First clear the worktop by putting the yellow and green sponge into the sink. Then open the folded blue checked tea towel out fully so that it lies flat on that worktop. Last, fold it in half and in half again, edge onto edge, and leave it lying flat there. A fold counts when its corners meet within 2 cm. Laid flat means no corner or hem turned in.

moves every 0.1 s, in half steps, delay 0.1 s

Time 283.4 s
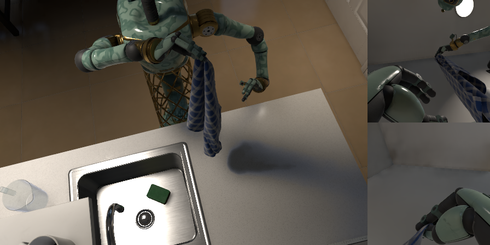C564 R493646362587517454515401492000t509538604i518539604m502543608e403687396 L529770401446486417492599488030t513482604i518439605m503439605e543757463

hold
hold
R494500502500502500500 L496496501502502501500t500499500i500501500m500501500
R492500494500510500500 L499482490522502505500t500496500i500503500
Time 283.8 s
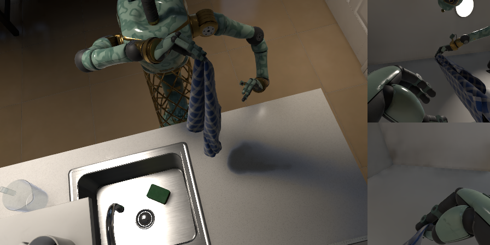C564 R493646362587517454515401492000t509538604i518539604m502543608e403687396 L529770401446486417492599488030t513482604i518439605m503439605e543757463

R490500486500520500500 L504468476541504508500t501487497i500508498m500504499
R492500484498524501500e515498502 L503464472549506512500t500494499i500504499m500502499
R492500484498524501500 L503462472551504511500t501486496i499509497m500506498
R490500480500524500500 L502462470551504511500t500505501i500497501m500500501
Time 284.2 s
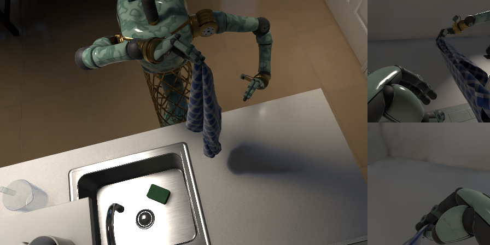C564 R492646359580517443514401490000t509538604i518539604m502543608e404686397 L530765396443504418486598514017t513474603i518445604m504442605e548744465

R489500480500524500500 L502464470551504511500
R489500480500524500500 L501464471549504512500m500498501
R489500480499526498500 L498466469549504512500
R491500482499526498500 L493466467547502514500e493448514
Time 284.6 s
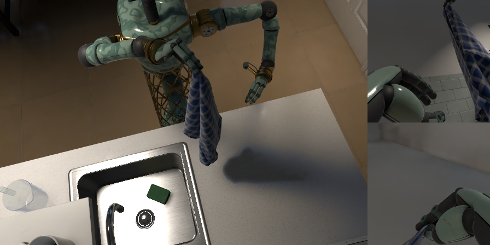C564 R490646353569517430513402488000t509538604i518539604m502543608e406684399 L531758389439530427479583551021t513477604i518443605m503443605e551724465

R492500484500524500500 L490466463546498517500e493472520
R492500484500524500500 L487468460543492522500e495488514
R492500484500522500500 L480470456542486526500e499502504
R493500489500514500500 L473472453541482529500e504522499
